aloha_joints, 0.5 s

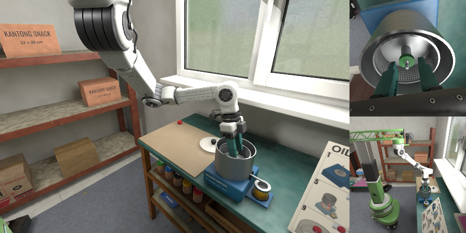R joints -35 45 92 111 -51 -88 19, 631 -264 164, 0 -28 -96, 100 -2 0, 39. Torso joints 523. Base. Camera 91 -445 562, 66 61 -43, 67 -74 -2
[-0.608, 0.779, 1.608, 1.937, -0.893, -1.538, 0.331, 0.42, 0.523, 0.000, 0.000, 0.000]

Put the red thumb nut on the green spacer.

[-0.667, 0.846, 1.502, 2.077, -0.953, -1.654, 0.191, 0.50, 0.524, 0.000, 0.000, 0.000]
